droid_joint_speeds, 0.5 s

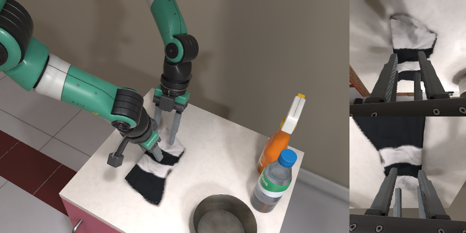R joints -35 -6 61 22 -43 -62, 153 -18 784, 4 34 -94, -99 14 1, 38. L joints -29 -9 63 23 -45 -68, 153 40 783, 5 -34 -94, 99 14 0, 38. Torso joints 483. Base. Camera 398 -425 1451, -28 61 -74, 87 49 7

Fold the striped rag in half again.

[0.00, 0.00, 0.00, 0.00, 0.00, 0.00, 0.52, 0.00, 0.00, 0.00, 0.00, 0.00, 0.00, 0.53, 0.000, 0.004, 0.039, -0.266]
